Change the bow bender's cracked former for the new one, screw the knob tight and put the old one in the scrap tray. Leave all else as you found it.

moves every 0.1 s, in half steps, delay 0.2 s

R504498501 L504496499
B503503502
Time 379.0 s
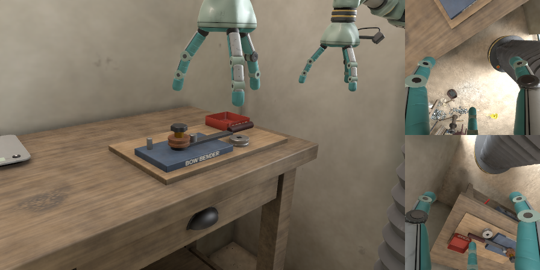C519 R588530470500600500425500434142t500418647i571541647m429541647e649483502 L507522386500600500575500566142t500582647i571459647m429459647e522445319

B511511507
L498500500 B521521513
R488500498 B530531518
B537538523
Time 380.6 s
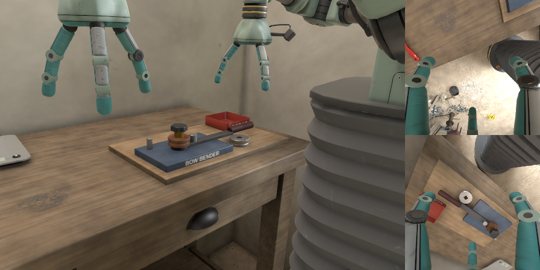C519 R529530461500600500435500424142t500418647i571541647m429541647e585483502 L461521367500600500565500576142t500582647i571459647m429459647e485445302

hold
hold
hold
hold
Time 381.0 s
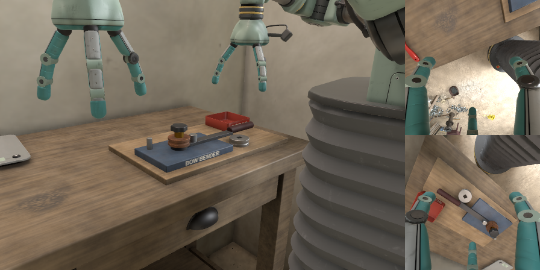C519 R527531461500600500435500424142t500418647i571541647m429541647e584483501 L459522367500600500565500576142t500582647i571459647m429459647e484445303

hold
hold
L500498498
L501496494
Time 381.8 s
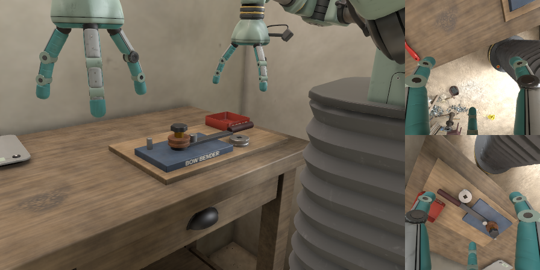C519 R528530461500600500435500424142t500418647i571541647m429541647e584483501 L459522365500600500565500576142t500582647i571459647m429459647e485446300

L489496458502498500500
L490498452504498501500
L491500448504500501500e517518458
L493504446504502501500e518522456
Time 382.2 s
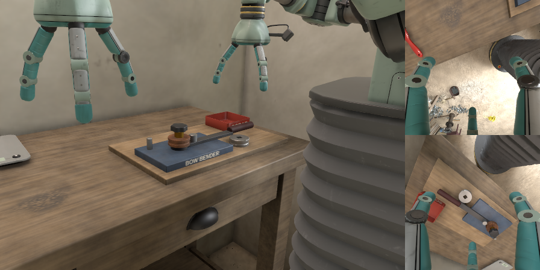C519 R528530461500600500435500424142t500418647i571541647m429541647e584483501 L457522357499600502564499577142t500582647i571459647m429459647e488449293

L495508444504502499500e518528454
L499514445507504497500e516540452
L501522447509506497500
L504528454509508497500
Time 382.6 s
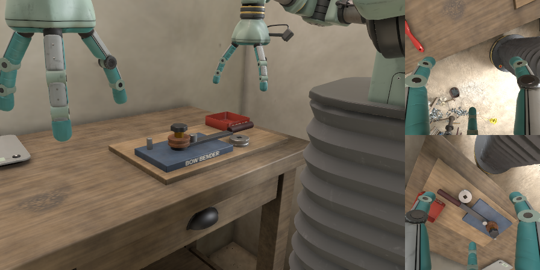C519 R528530461500600500435500424142t500418647i571541647m429541647e585483501 L455524347500600506565495576142t500582647i571459647m429459647e492455283

L508534463509512495500e509560461
L511540471509514493500e503568468
L515546482511518494500e498576475
L517550495511522494500e495578483
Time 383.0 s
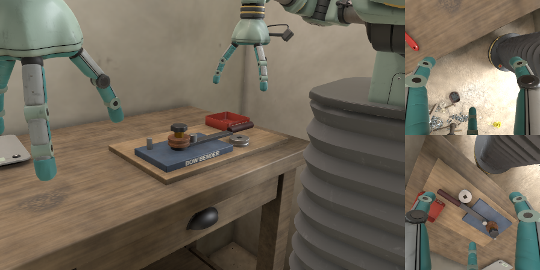C519 R528530461500600500435500424142t500418647i571541647m429541647e585483501 L456530339504599513570488570142t500582647i571459647m429459647e494467274

L519550509511526494500e490584490
L522552524513530494500e482590501
L522550538513534494500
L524546551513538496500
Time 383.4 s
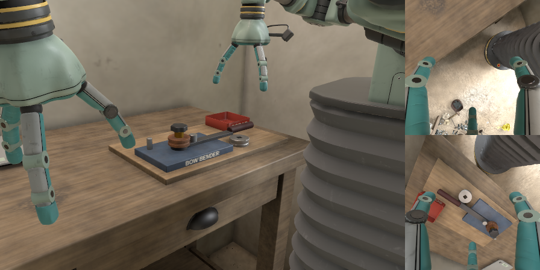C519 R528530461500600500435500424142t500418647i571541647m429541647e585483501 L458540341511597520580479556142t500582647i571459647m429459647e493482271

L524542561513542498500e463584536
L525534569512544500500e462574546
L521524577510546502500e455562559
L523516581508548503500e452548569
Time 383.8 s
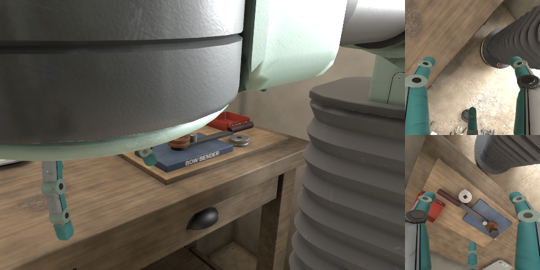C519 R528530461500600500435500424142t500418647i571541647m429541647e585483501 L462549352519595524591474531142t500582647i571459647m429459647e487497277

L522510585507550507500e451534575
L522502585507550509500e452524579
L521496581504550511500e456518578
L519488576502548513500e458506580
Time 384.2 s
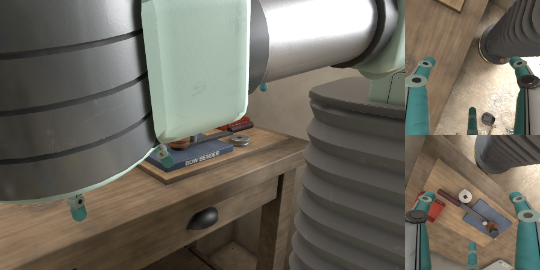C519 R528530461500600500435500424142t500418647i571541647m429541647e585483501 L466552368523595522597476498142t500582647i571459647m429459647e479504290

L516484572500548514500e460494580
L515480567499546516500e464486577
L514478561497542518500e469480576
L511476555497540518500e472468570
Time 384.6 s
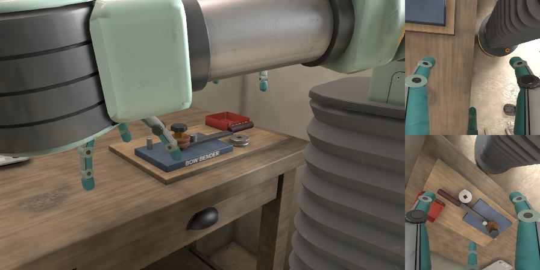C519 R528530461500600500435500424142t500418647i571541647m429541647e584483501 L469550381521597515593485467142t500582647i571459647m429459647e471503305

L510476546495536517500
L507474540493534517500
L506472536493530517500
L505474529493526515500e489466553
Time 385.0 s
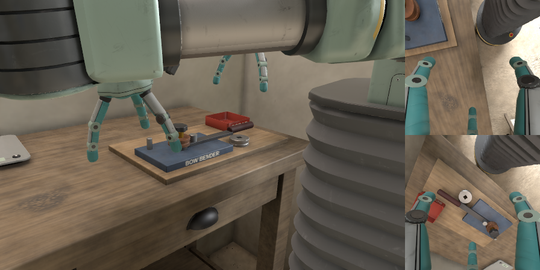C519 R528530461500600500435500424142t500418647i571541647m429541647e584483501 L470546391512599507584494445142t500582647i571459647m429459647e467498317

L504478523494522513500e491466539
L503478521496518511500e492466535
L504486515496514510500
L502484513497512508500
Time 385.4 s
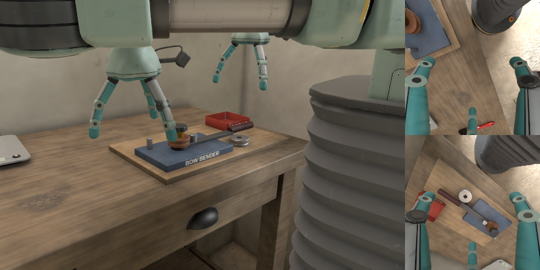C519 R528531461500600500435500424142t500418647i571541647m429541647e584483501 L470542396504600502574498433142t500582647i571459647m429459647e465491325

L501488506497508506500
hold
hold
hold
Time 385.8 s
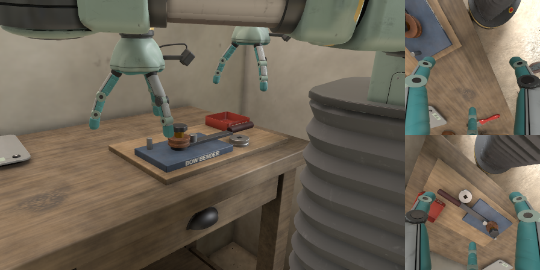C519 R528530461500600500435500424142t500418647i571541647m429541647e584483501 L469540397500600500570500429142t500582647i571459647m429459647e465489327

hold
L504496501
L506494501
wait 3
R503500509t500503500i497498500m503498500 L504498503t500497500i497502500m503502500
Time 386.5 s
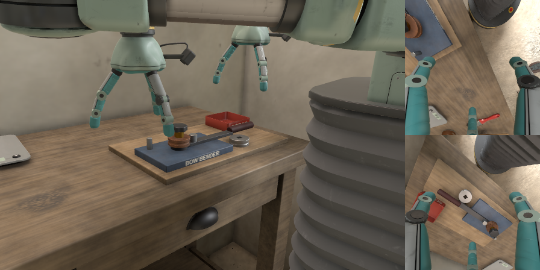C519 R528530461500600500435500424142t500418647i571541647m429541647e584483501 L470540397500600500570500429142t500582647i571459647m429459647e465489328

R501502518t500512500i490494500m510494500 L505498507500502500500t500488500i490506500m510506500
R497506538i490494500m510494500 L507498515500504500500t500488500i490506500m510506500
R492510557t500510500i491495500m509495500 L512498524500506500500t500490500i490505500m510505500
R490516580t500507499i491495499m509495499 L514498535500508500500t500493500i491505500m509505500
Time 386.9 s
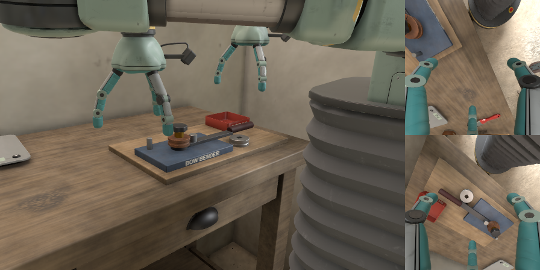C519 R527531464500600500435500424128t500428647i562536647m438536647e586483502 L470540399500600500570500428129t500572647i563464647m437464647e464489329

R488518593t500506500i491495500m509495500 L517498542500510500500t500494500i490506500m510506500
R487520597t500505500i491495500m509495500 L519498552500512502500t500495500i490506500m510506500
R486518591t500506500i490494500m510494500 L522498559500514502500t500494500i491506500m509506500
R489516577t500507500i490494500m510494500 L523498565500514500500t500493500i490506500m510506500
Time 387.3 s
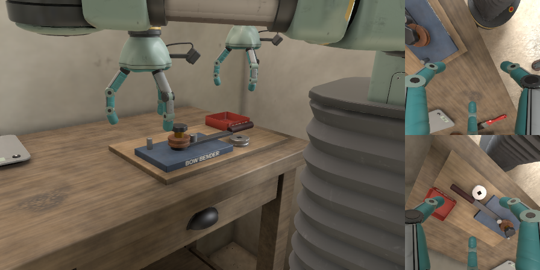C519 R525535481500600499435500424108t500436647i552530647m448530647e591483504 L473540406500600500565500424106t500564647i552470647m448470647e464488337

R491512561t500508500i490494500m510494500 L525498565502514500500t500492500i490506500m510506500
R495506540t500508500i496498500m504498500 L525500567502514500500t500492500i490506500m510506500
R498502524t500508500i496498500m504498500 L525502567502514500500t500492500i490506500m510506500
Rt500508500 L523504567500512500500t500492500i496502500m505502500
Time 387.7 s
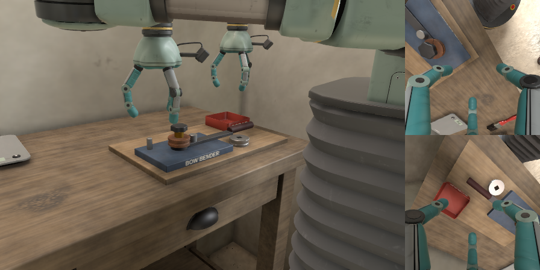C519 R522538494500600499435500424085t500445647i542524647m458524647e592484505 L477541419500600500558500418083t500555647i541477647m459477647e465487350

R502498502t500499500i495497499m505497499 L523504567500512500500t500492500i495502500m505502500
Rt500513498i480488495m520488495 L523508565500514500500t500489500i496502500m504502500
Rt500502500i497498500m503498500 L522510561502514500500t500499499i498501499m502501499
Rt500515498i489493498m511493498 L519514552502514500500t500490498i486508496m514509496e519496556
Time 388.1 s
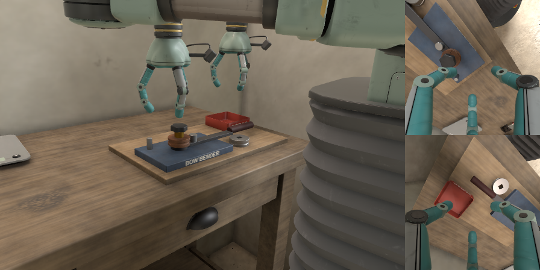C519 R522538495500600500435500424072t500451647i536521646m464520646e592484505 L481542432500600499550499414067t500545647i534480647m466480647e468487364

Rt500497501i511506502m489506502 L517514545502512500500t500496500i499501500m501501500e518490548
L514516535500512500500e517484542
Rt500494501 L511518528500510500500t500498501e516482535
L507520517502510500500e512486526
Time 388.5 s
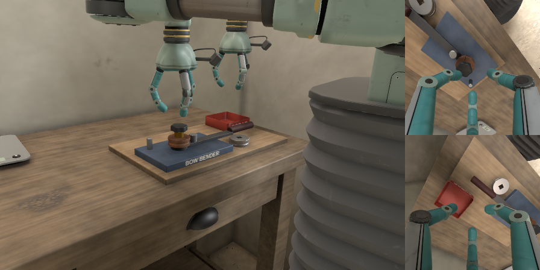C519 R522538495500600500435500424067t500456647i535520646m465520646e592484505 L484545442500600500543499410054t500538646i529483646m471483646e471485373

L504520511502508500500e509488518
L504514503
L502508498500504500500
hold
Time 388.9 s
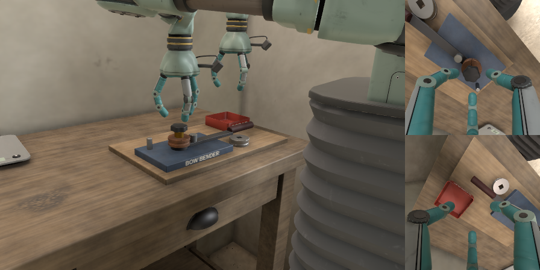C519 R522538495500600500435500424076t500454647i540523646m460523646e592484505 L485549445500600500538500407057t500537647i532482647m468482647e473482376

L500500498
hold
hold
hold
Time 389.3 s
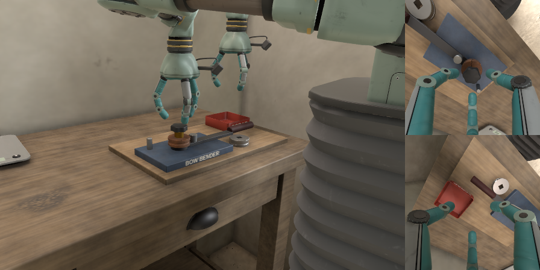C519 R522538495500600500435500424076t500454647i540523646m460523646e592484505 L485550445500600500537500407057t500537647i532482647m468482647e473482376

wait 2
R503496494 L501496496
hold
L501498496
hold
R500496498
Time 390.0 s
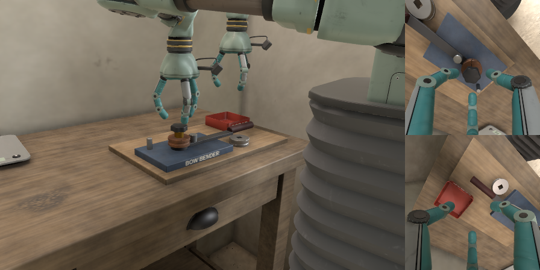C519 R522538495500600500435500424076t500454647i540523646m460523646e592484505 L485550445500600500537500407057t500537647i532482647m468482647e473482376

hold
L502502498
L502510500
L504520501
L504528501
L502530498502500502500
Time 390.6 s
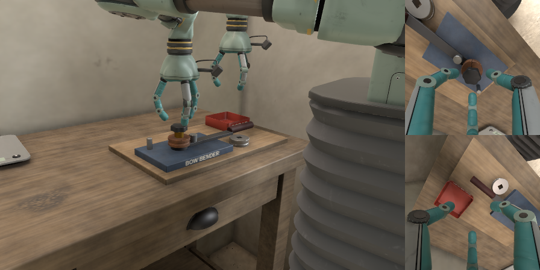C519 R522538495500600500435500424076t500454647i540523646m460523646e592484505 L485552445500600500537500407057t500537647i532482647m468482647e473484376

L502524498
L502516498t500491500i492504500m508504500
Lt500488500i489506500m511506500
L500502498t500487500i489506500m511506500
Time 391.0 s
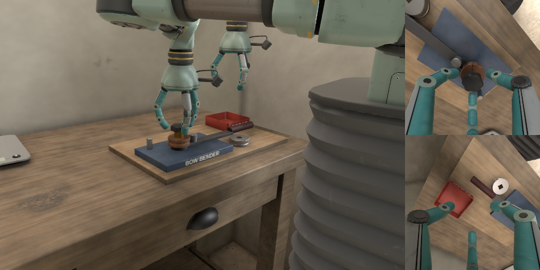C519 R522538495500600500435500424076t500454647i540523646m460523646e592484505 L485557446499600500537500407055t500535647i531482647m469482647e473487377

Lt500491500i492505500m508505500
L503498496t500492496i490506495m511507494
Lt500481489i477514485m526515484
Lt500470481i465521471m538522470
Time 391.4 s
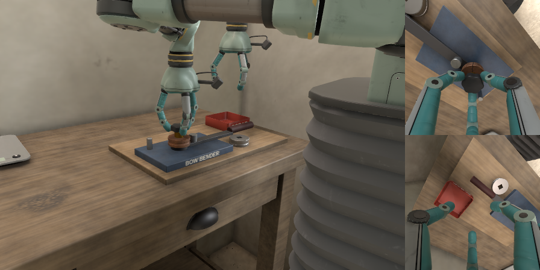C519 R522538495500600500435500424076t500454647i540523646m460523646e592484505 L485558445499600500537501407035t500525647i521488647m477486648e473487377

L502496498500498500500t500475486i470517479m533519477
L503496496500492500500
L501494496500484500500t500473485i467518476m536521474
L501494496500470500500t500478488i472515482m530519480
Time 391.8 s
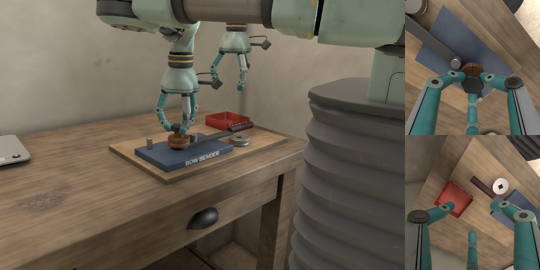C519 R522538495500600500435500424076t500454647i540523646m460523646e592484505 L485558445499600500539500408032t500524645i520489645m478486646e473488377

L500496498500458500500
L500496498500438500500t500478489i472514482m529520480
L501494496500420500500t500479489i473513483m528519481
L501494496500402500500
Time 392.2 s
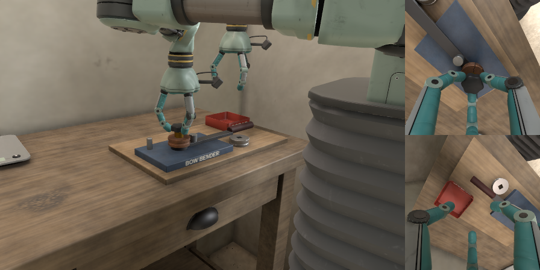C519 R522538495500600500435500424076t500454647i540523646m460523646e592484505 L485558446499600500561500421032t500524645i520489645m478486646e473489377

L501496496500388500500
L501496496500380500500t500476487i469515479m531521478
L501494496500378500500i470514480e502534500
L503494494500378500500i469515479
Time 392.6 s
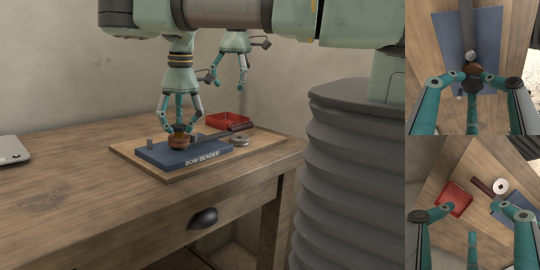C519 R522538495500600500435500424076t500454647i540523646m460523646e592484505 L485558446500600499598500479032t500524645i521489645m478486646e473492377

L503496494500378500500t500473485i465517476m534523474
L503496494500378500500t500470482i462518471m537525469
L503494494500378500500
L503494494500378500500
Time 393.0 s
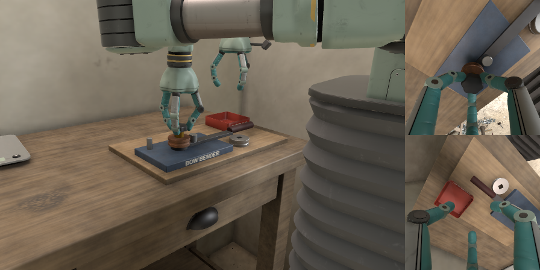C519 R522538495500600500435500424076t500454647i540523646m460523646e592484505 L485558446500600500583500556032t500523645i521489645m479486646e473497376

L505494495500378500500
L505494495500378500500e507536507
L505494495500378500500
L505494495500378500500
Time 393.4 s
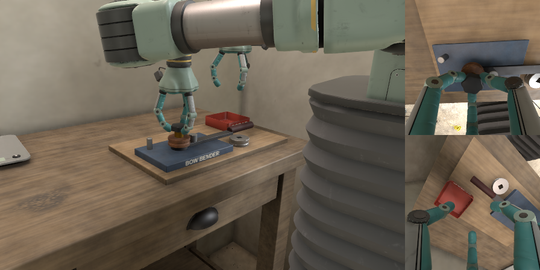C519 R522538495500600500435500424076t500454647i540523646m460523646e592484505 L484558446500600500517500599032t500523645i520489645m479487646e473502376

L507494497500378500500e507516509
R503496496 L507494497500378500500e505508507
L507494497500378500500e503502507
L507494497500378500500e503502507
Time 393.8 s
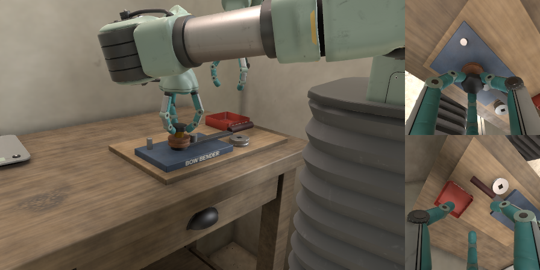C519 R522538495500600500435500424076t500454647i540523646m460523646e592484505 L484558445500600500440500580032t500523645i520489645m479487646e474507376

L506494499500378500500e503498507
L506494499500378500500e503498507
L504494499500378500500e503500507
L504494499500378500500i462517471m536525469e503502507
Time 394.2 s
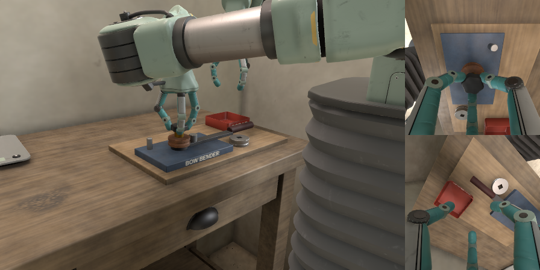C519 R522538495500600500435500424076t500454647i540523646m460523646e592484505 L484558445500600500401500512032t500524645i520489645m479487646e474507376

L504494499500378500500e503500507
L504494501500378500500e503498507
L504494501500378500500e503498507
L502494500500378500500e503498507
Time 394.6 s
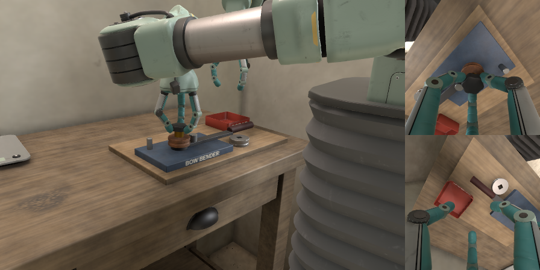C519 R522538495500600500435500424076t500454647i540523646m460523646e592484505 L485558445500600500422500437032t500524645i520489645m478487646e474507376

L502494500500378500500
L502494498500378500500
L500494498500382500500
L500494498500398500500
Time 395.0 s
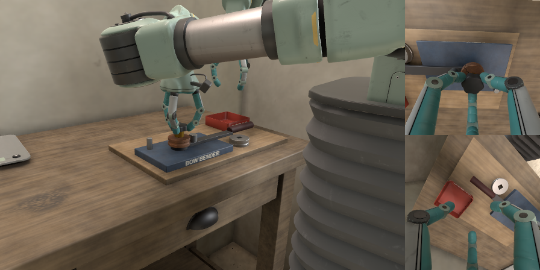C519 R522538495500600500435500424076t500454647i540523646m460523646e592484505 L485558445500600500492500400032t500523645i520489645m478487646e474509376

L500494498500420500500t500475486i467514478m532523476
L501496496500452500500t500479490i472510484m527520482e509520508
L501496496t500478489i470512482m529521480
Lt500479490i472511484m527520482
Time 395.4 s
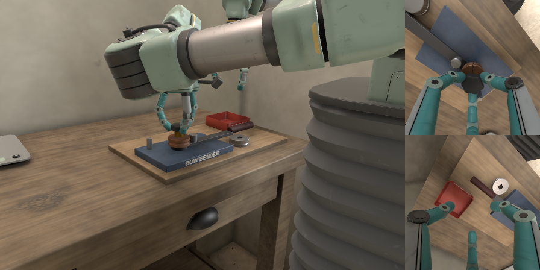C519 R522538495500600500435500424076t500454647i540523646m460523646e592484505 L485558446500600500545500411032t500524645i520488645m478487646e476513377

L501496496500500500500t500478489i471512482m530521480
Lt500474486i467514478m533523475
Lt500486494i482508491m518513490
L499496496500504500500t500501500i500500501m501500500
L499496496500510500500t500502500i501499500m499499500
L497496495500518500500t500503500i502499500m498499500
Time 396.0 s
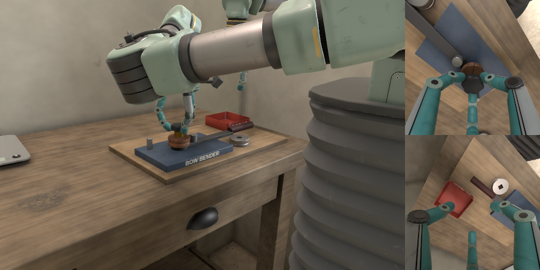C519 R522538495500600500435500424076t500454647i540523646m460523646e592484505 L485558446500600500546500411034t500524645i520488646m477487646e476514377

L499498496500536500500t500503500i502499499m497499500
L499498496500560500500t500503500i502499499m497498500
L501498496500586500500i502499499
L501496496500606500500m499499500
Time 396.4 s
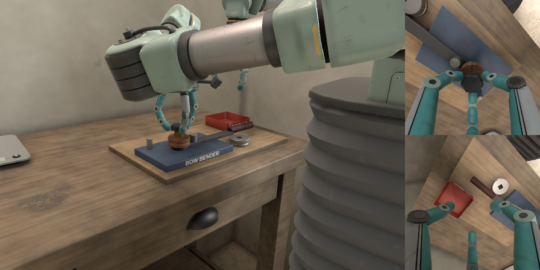C519 R522538495500600500435500424076t500454647i540523646m460523646e592484505 L484558445500600500525500403041t500528646i524485646m474486646e475512377

L502496498500618500500
L502496498500624500500i501500501
L502498498500624500500t500502500i502499501m499500500
L500498498500624500500t500503501i503499501m499499500
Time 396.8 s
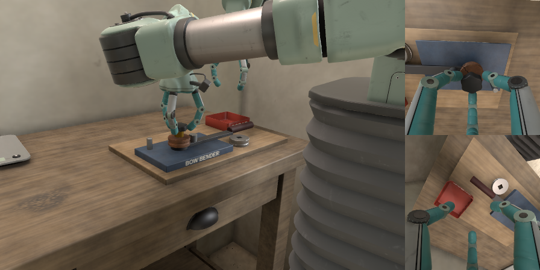C519 R522538495500600500435500424076t500454647i540523646m460523646e592484505 L484558445500600500453500412044t500529645i525485645m473485646e474506376

L500498498500624498500e498478502
L500496498500624498500t500502501
L501496496500626500500
L501496496502626500500
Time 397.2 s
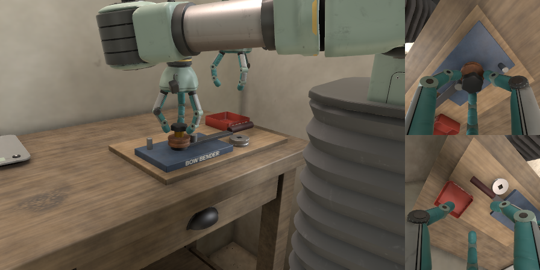C519 R522538495500600500435500424076t500454647i540523646m460523646e592484505 L484558445500600500403500474048t500532646i527484646m472484646e473501376

L503496496502624500500
L502498498500624500500
L500496498500624500500
L500498498500624500500
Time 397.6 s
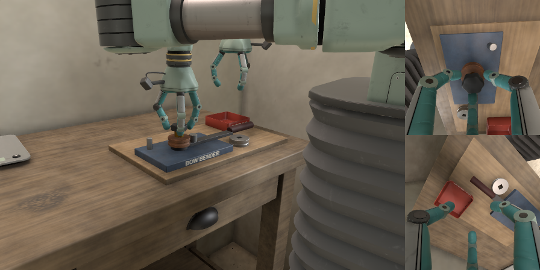C519 R522538495500600500435500424076t500454647i540523646m460523646e592484505 L484558445500600500416500554049t500532647i528484646m472484646e472495376

L500496498500624500500
L502498498500626500500
L502498498500626500500
L503498496500624500500e503486505
